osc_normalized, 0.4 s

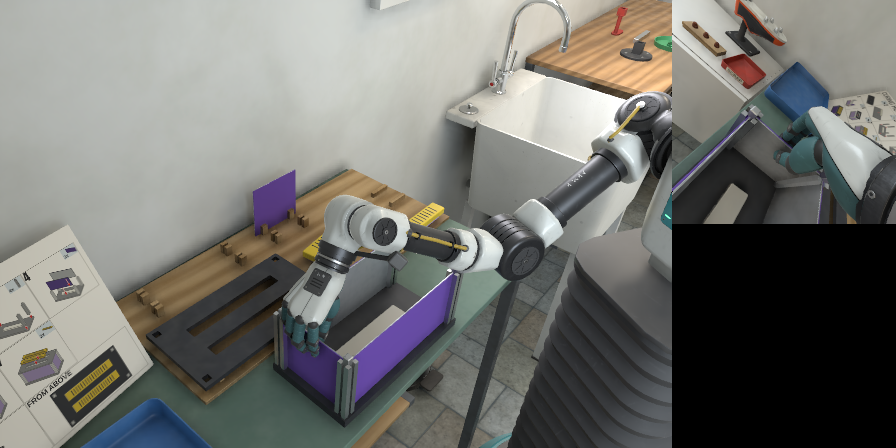R 668 -97 989, 7 5 -100, 78 62 8, 1, tips 16 37 124, 21 54 126, 4 52 125, -13 48 122, -28 49 109. Base. Camera 874 541 1742, -27 -75 -60, -95 32 4

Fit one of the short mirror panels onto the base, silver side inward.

[0.000, 0.000, 0.000, 0.000, 0.000, 0.000, 0.51, -0.002, -0.066, 0.002, 0.001, 0.073, -0.002, 0.000, 0.073, 0.000, 0.003, 0.081, -0.003, -0.004, 0.090, 0.003, 0.000, 0.000, 0.000]
